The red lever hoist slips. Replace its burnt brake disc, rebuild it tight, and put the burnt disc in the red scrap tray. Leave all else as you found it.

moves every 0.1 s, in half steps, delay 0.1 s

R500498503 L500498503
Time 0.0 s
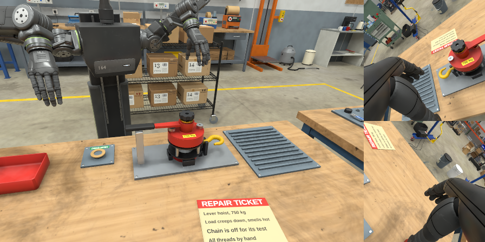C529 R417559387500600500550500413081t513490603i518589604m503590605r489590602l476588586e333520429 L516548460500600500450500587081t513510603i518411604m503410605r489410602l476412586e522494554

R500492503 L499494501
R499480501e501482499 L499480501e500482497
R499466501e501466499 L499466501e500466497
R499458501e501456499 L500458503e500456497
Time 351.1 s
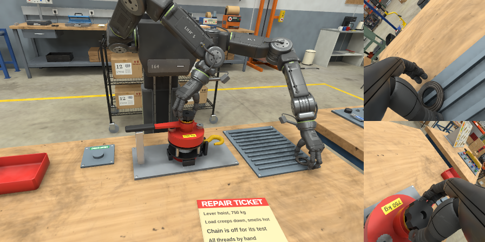C529 R510581408500600499416500446046t511509604i520567606m505568605r492536547l482535542e469494436 L620622403500600500475500597062t513498604i520424606m505423605r492466555l482467550e609541490

hold
Rt505522497i498491499
Rt502510499i499496499m500496499
R497498503501496501500t500499500i500499500m500500501
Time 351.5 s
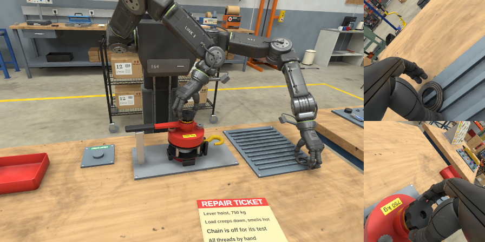C529 R510581408500600500416500446046t512509604i520568606m505568605r492536547l481535542e470494436 L620622403500600500475500597062t513498604i520424606m505423605r492466555l482467550e609541490

R499498501501484501500i501500500m500501500e492504491
R497498503500468500500t499498500i500501500m500501500e478504485
R497500503500440500500t500498500i500502500m500502499e453510467
R497500503500410500500t500496500i500504500m500504500e428510457
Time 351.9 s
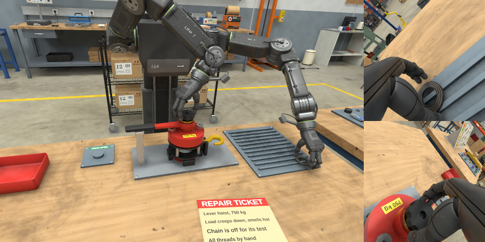C529 R510581408500600500425500434051t511507604i520570605m505570605r492536547l482535542e466494434 L620622403500600500475500597062t513498604i520424606m505423605r492466555l482467550e609541490

R499500501500388500500t501495500i500506500m500506500r500500503l501498502
R499498501500376497500t501497500i500504500m500504500r500499503l500498504e407500466
R497498503501372499500r500498506l500499503e395504468
R497498506501372499500r500500504l500500505e380522460
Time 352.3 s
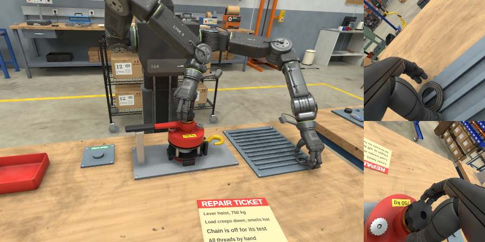C529 R510582408500600500473500404059t512503604i520575606m505575605r492535549l482533545e451494428 L620622403500600500475500597062t513498604i520424606m505423605r492466555l482467550e609541490

R496498504500372500500r500500503
R496500501499372499500r500500502
R496500501500370497500e396520489
R496500501501370499500r500500502l500500501e407524493
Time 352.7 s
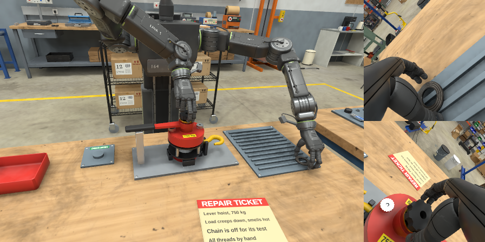C529 R510581408499600500545501411060t512503604i520575606m505575605r492534554l482533549e433498424 L620622403500600500475500597062t513498604i520424606m505423605r492466555l482467550e609541490

R497498503501378499500
R496498501500390497500r500500501e451522496
R499496499499398496500e448558482
R500496497500398494500e444614465
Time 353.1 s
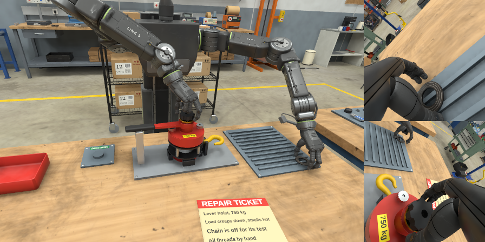C529 R510582409498600500591502460060t512503604i520575606m505575605r492534555l482533550e422502423 L620622403500600500475500597062t513498604i520424606m505423605r492466555l482467550e609541490

R500498497502394496500
R496500498503386497500
R496500501504380499500
R497498503504374499500e551588475
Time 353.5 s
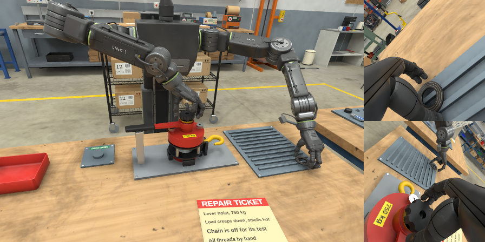C529 R510582408499600499596502528060t512503604i520575606m505575605r492534555l482533550e418523417 L620622402501600500475500597062t513498604i520424606m505423605r492466555l482467550e609541490

R500498506504372499500e582554480
R501498504503398497500
R501498504
R498498504501476499500
